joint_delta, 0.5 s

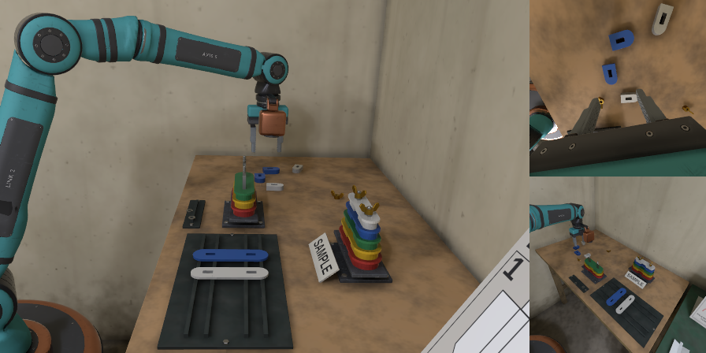R joints -40 15 86 0 79 114, 634 483 108, 0 -1 -100, 96 28 0, 64. Camera 830 -779 465, -15 93 -33, 99 17 3

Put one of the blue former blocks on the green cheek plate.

R451573454503467532500
